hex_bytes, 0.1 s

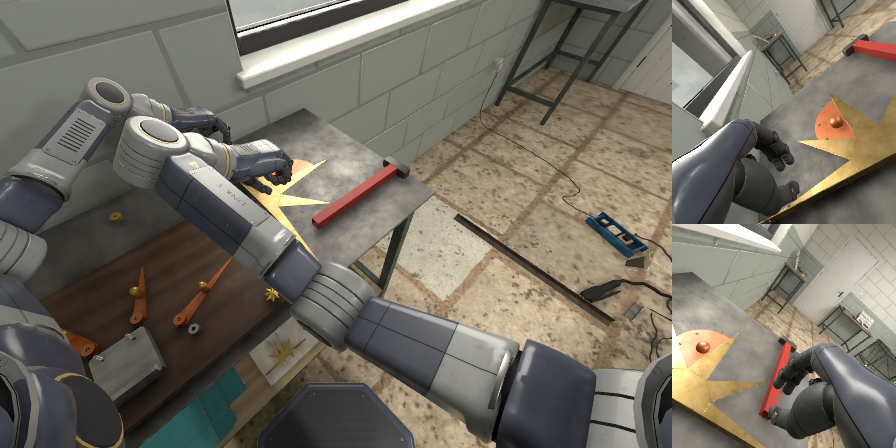R -123 392 399, 17 97 18, 70 -25 67, 19, tips 15 30 125, 24 64 126, 7 64 125, -10 40 66, -21 39 59. L -292 441 571, 17 97 17, -69 24 -68, 19, tips 15 -30 124, 23 -64 125, 6 -64 125, -10 -40 66, -21 -39 59. Base. Head 0 53. Camera 542, 0 80 60, 100 0 0

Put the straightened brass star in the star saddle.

800800800800800800CD0800800800800800800800800800800800800800800800800800800800800800CDA8008008008008008008008008008008008008008008007FB8327CE800800
